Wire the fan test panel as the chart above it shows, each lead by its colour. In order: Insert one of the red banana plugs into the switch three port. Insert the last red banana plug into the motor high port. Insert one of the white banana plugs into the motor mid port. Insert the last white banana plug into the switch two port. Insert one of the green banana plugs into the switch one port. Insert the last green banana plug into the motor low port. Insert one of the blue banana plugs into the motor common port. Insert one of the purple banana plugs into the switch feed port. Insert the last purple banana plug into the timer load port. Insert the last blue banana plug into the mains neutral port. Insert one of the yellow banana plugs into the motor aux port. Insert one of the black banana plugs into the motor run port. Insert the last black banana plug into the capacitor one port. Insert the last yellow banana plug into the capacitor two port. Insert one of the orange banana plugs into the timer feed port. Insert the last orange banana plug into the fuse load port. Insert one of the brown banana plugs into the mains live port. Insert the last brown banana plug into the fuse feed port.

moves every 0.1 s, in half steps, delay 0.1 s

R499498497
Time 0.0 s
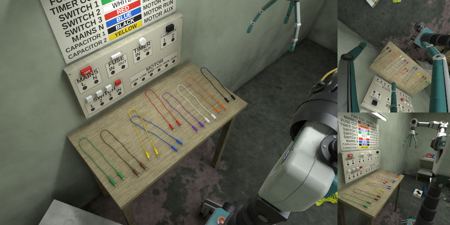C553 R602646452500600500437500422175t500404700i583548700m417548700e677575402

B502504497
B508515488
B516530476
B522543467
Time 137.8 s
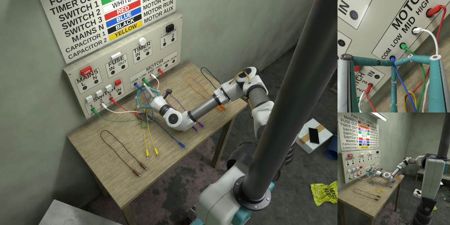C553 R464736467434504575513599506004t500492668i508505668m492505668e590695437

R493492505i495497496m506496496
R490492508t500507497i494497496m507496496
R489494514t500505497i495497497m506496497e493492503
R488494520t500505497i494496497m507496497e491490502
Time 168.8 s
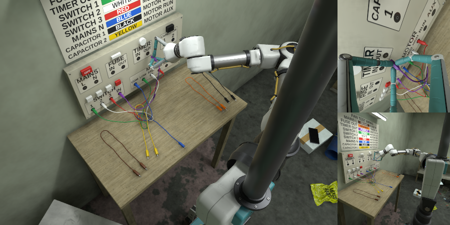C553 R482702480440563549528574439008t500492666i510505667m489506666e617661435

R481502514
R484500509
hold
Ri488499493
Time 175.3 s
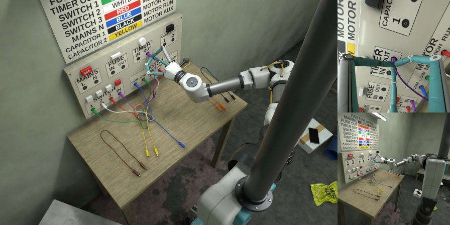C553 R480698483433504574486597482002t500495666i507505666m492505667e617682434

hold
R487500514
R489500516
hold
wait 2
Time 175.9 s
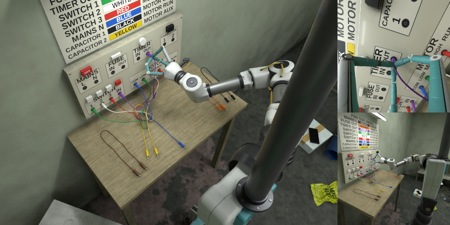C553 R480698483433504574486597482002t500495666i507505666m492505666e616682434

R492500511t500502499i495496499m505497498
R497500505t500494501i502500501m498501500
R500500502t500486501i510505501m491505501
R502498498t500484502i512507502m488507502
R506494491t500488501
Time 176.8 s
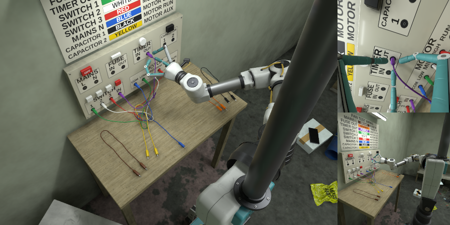C553 R481699482433506574487597480032t500477667i519511668m480511668e618682433

R554474427442484482500
R550482424426482481500
R544490423416486483500
R539498426409492486500
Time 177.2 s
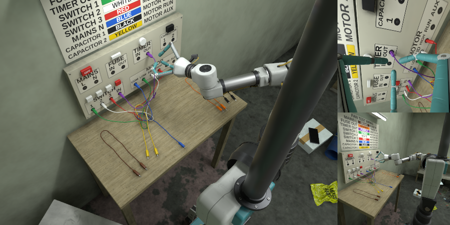C553 R490697470429536560498584447032t500477667i519511668m480511668e632672428

R535504428403502486500
R531512427397510483500
R530516424392522478500e479450512
R528522422389532471500
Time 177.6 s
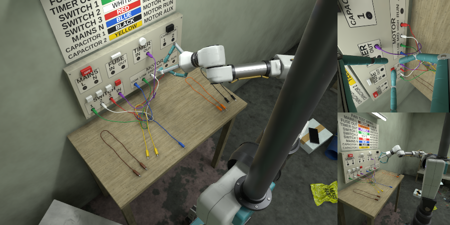C553 R495700461433563539500553415032t500477667i519511668m480511668e634667426

R527524418391542464500
R525528417395550454500
R523532419403560446500e408456540
R520534422413568437500e396458540
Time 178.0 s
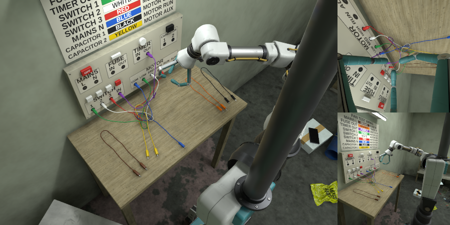C553 R501707446456590504479494402032t500477667i519511668m480511668e623658432

R518540422427574430500e387458536
R518544424440578423500e381464533
R516548424453582419500e380470527
R516552424464584415500e379474522
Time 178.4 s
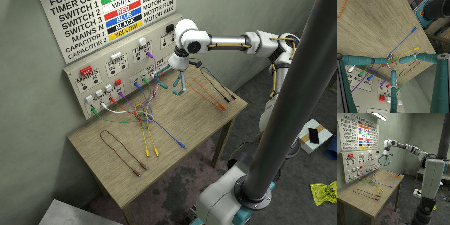C553 R506714433489597480437478426032t500477667i519511668m480511668e605652437

R516558424479586412500e378480516
R516564424490588410500e380484510
R518568424503590413500
R520574420515592417500
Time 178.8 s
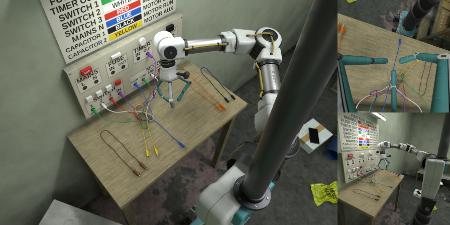C553 R511724420522592468407510465032t500477667i519511668m480511668e586649439

R523584417525596426500
R525594415535602438500e449502498
R525606415541604449500e471508500
R527616420544602456500e479514502
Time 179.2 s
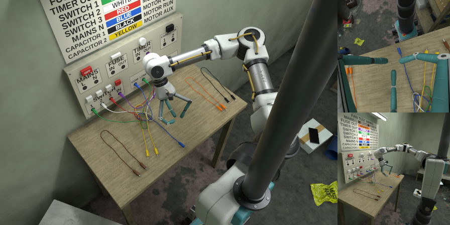C553 R515738408538586466413546519032t500477667i519511668m480511668e576649439

R522618433538586465500e477524501
R515606454525560477500e481532504
R508578471515534489500e485530503
R506550483507516495500e489520502
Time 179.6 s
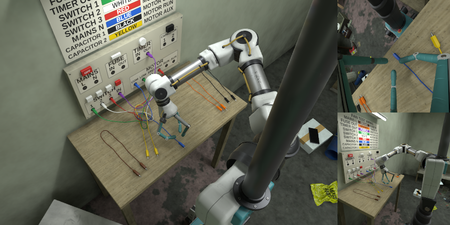C553 R518755399538586465435552556032t500477667i519511668m480511668e572653439

R502524492e498514502
Re498504500
hold
hold
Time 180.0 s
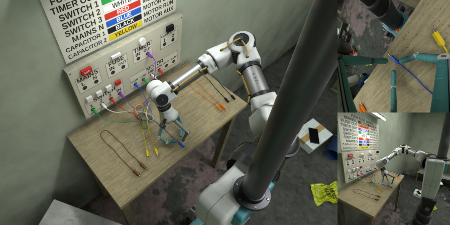C553 R518758398538586465437551559032t500477667i519511668m480511668e571654439

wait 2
R506512491500504500500t500503500i497499500m503499500
R513524484500506500500t500505500i495497500m505498500
R516534481t500505500m505497500
R514534482500506502500t500505500i496497500m504497500
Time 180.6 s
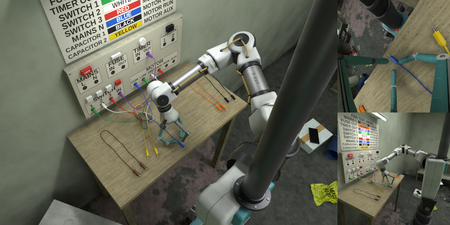C553 R519760397537586465438552560024t500481667i516509668m484510668e572655439

R508528489t500505500i495497500m504497500
R504520493t500505500m504497500
R503512496500500500500t500505500i495498500m505498500
R501506496t500505500i499500500m501500500
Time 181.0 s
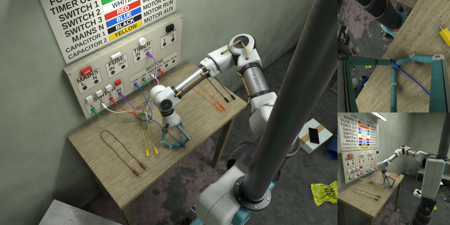C553 R521765396536586463439551561012t500487667i511506667m488506667e573657440

Rt500502499i498499499m502500499
Rt500504498i495498497m505498497
R500506498
hold
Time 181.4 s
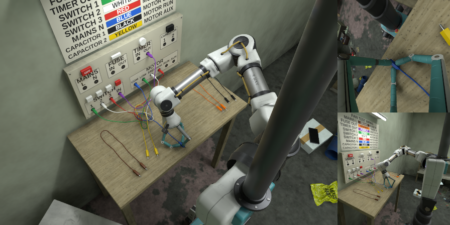C553 R521765396536586464439551561011t500488666i510505667m489505667e572657440

Rt500503499
hold
R500498498
R500490498
R500480498
R501468496i494498497m506498497
R501460496t500501499
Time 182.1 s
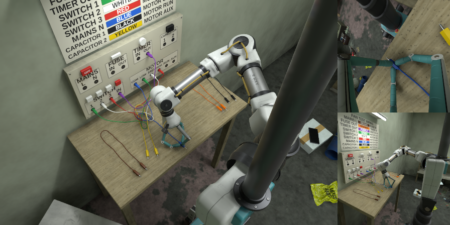C553 R521764396536586464439551561009t500491665i511505667m489505667e573657440

R501458496t500502499i493498497m507498497
R500468498i492497496m508497496
Ri491497496m509497496
Rt500502499i490497495m510497495
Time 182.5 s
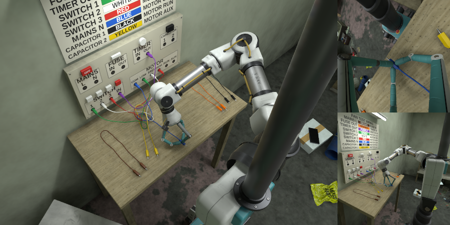C553 R521758396536586464439551561008t500492664i511504667m489504667e575654439

Ri489497494
Rt500502499m511497494
hold
Rt500501500i488497493
hold
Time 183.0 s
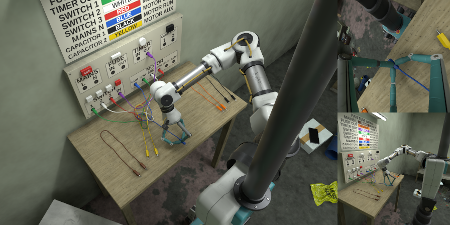C553 R521758396536586464439551561007t500493663i511503667m489504667e575654439

R498492498i488498493
R494468499498494502500t500500501
R484442501494484507500m512497494e503474496
R464414505484462517500e497470495
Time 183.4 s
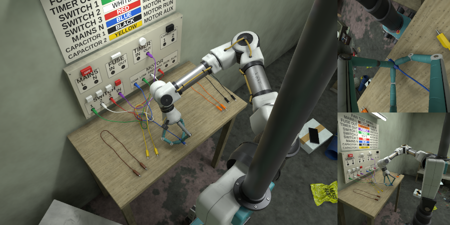C553 R520756396536586464438552559007t500493664i511504667m489504667e575653439

R447396510474438527500e483470492
R430392512468416536500
R420396514468404545500i488499493m512498494
R418406514475400550500
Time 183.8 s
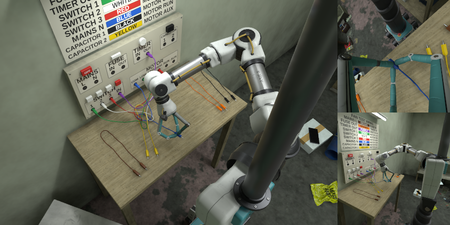C553 R512741398535586464416546529007t500493664i511504667m489504667e571648438

R417414516483400556500
R417420516494400560500e491484494
R420426514502398560500t500500501
R420430514510398559500i487498493
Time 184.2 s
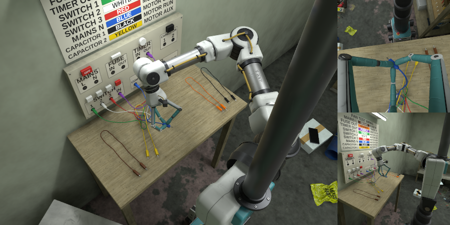C553 R500730401528592471404524483007t500493664i510504667m489504667e569647438

R417434516517398557500m512498493
R417438516524398554500e500490498
R417442518532398551500e498490498
R417446518539398547500
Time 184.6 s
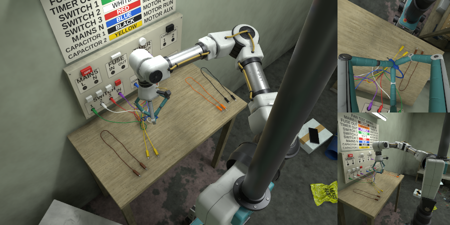C553 R485719405506599491428498430008t500492665i510504667m489505667e568644437

R414448519547400542500
R414452521554402537500e495492497
R410454522560404535500e496490497
R409458526567408530500
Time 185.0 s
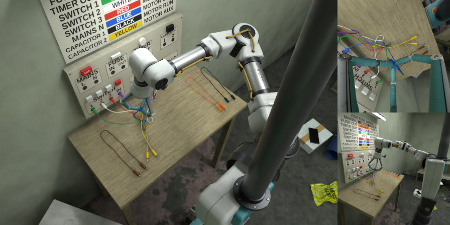C553 R470711411483598512474507404008t500492665i510504667m489505667e567643436

R404460531574412527500
R396466538581418523500m513498493
R388470547585426521500
R382478558580442520500t500500501
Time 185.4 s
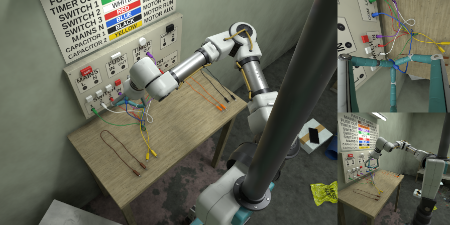C553 R455705417461587532512539409008t500492665i510504667m489505667e565642436

R382486566567458520500i487499493
R399496563544476515500e469532500
R424502554i487499492e478524500
R454502536e486514499
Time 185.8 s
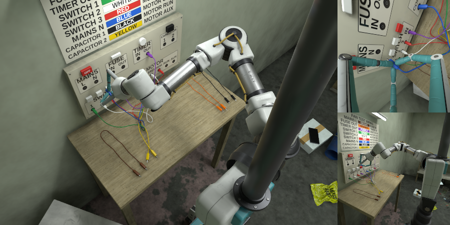C553 R435702429442566549528572436008t500492665i510504667m489505667e557647435

R476500520e498510502
Re502508502
R496498501502500502500
hold
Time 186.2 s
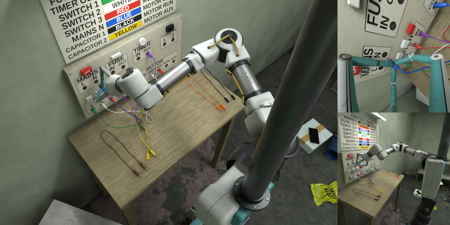C553 R430702433441564549528574438008t500492665i511504667m489505667e556648435

hold
R501498496
Rm512497493
hold
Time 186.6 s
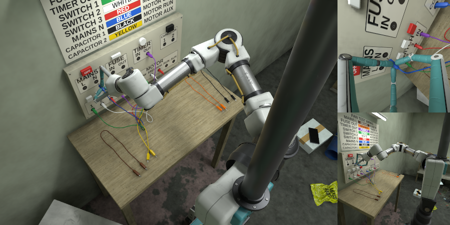C553 R430702433440563550527574439008t500492665i511504667m489505667e556648435

hold
hold
hold
hold
